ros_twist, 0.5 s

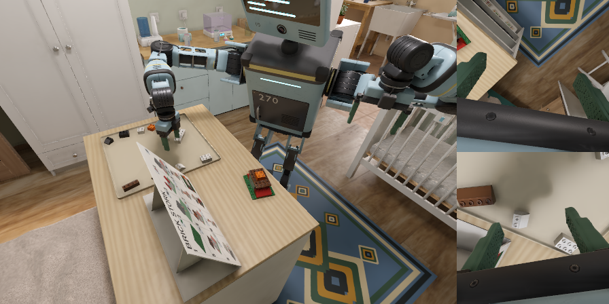R 479 -339 961, -1 1 -100, -99 -15 1, 78. L 338 340 1185, 0 0 -100, 0 100 0, 110. Base. Camera 1048 201 1583, -67 -32 -67, -45 89 2

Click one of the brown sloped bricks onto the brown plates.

right_twist: {linear: {x: 0.179, y: -0.012, z: -0.094}, angular: {x: 0.00, y: 0.00, z: -0.22}}
right_gripper: {position: 0.078}
left_twist: {linear: {x: 0.000, y: 0.000, z: 0.000}, angular: {x: 0.00, y: 0.00, z: 0.00}}
left_gripper: {position: 0.110}
cmd_vel: {linear: {x: 0.000, y: 0.000}, angular: {z: 0.000}}
